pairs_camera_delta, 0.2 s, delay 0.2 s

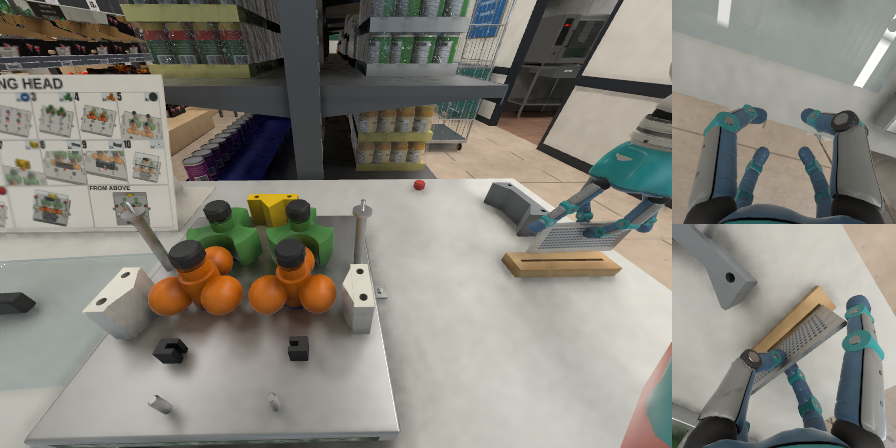R 387 7 343, -1 79 61, 1 61 -79, 0, tips 0 -7 122, 83 0 118, 0 4 123, -84 0 118. L -448 162 138, 0 78 63, 42 -57 71, 54, tips 0 33 123, 33 0 123, 0 -34 123, -33 0 123. Base. Head -30 38. Camera 1124, 0 -79 -62

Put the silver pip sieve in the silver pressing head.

R: position x=-1 y=-5 z=-4 thumb thumb_x=+0 thumb_y=+21 thumb_z=-17 index index_x=-3 index_y=+0 index_z=+2 middle middle_x=+0 middle_y=-32 middle_z=-30 ring ring_x=-1 ring_y=+0 ring_z=+0 | L: grip=-1 thumb thumb_x=+0 thumb_y=+0 thumb_z=+0 index index_x=-1 index_y=+0 index_z=+0 middle middle_x=+0 middle_y=+0 middle_z=+0 ring ring_x=+0 ring_y=+0 ring_z=+0 | base forward=+0 left=+0 turn_left=+0.0
